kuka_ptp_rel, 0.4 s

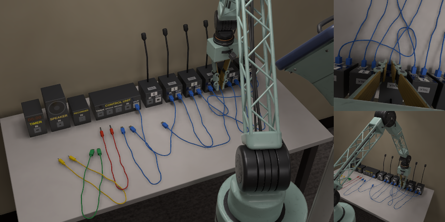R joints 109 42 106 0 31 -19, -212 -718 53, -1 -1 -100, 100 1 -1, 14. Torso joints 52. Base. Camera 626 729 1317, -28 -70 -65, -93 37 0

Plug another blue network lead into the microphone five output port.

PTP_REL {A1 0.03, A2 -0.04, A3 -0.08, A4 0.03, A5 0.26, A6 -0.09}
GRIP(30.5)
